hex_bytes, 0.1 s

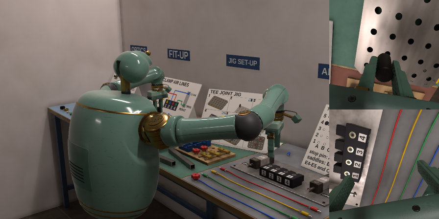R 398 535 1424, 0 100 -1, -44 0 -90, 110. L -58 555 2158, 0 100 0, -81 0 -59, 25. Base. Camera 707, -1 25 97, 100 4 0

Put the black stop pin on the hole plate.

80080080080080080000071482D8C2800800800FD5800800800
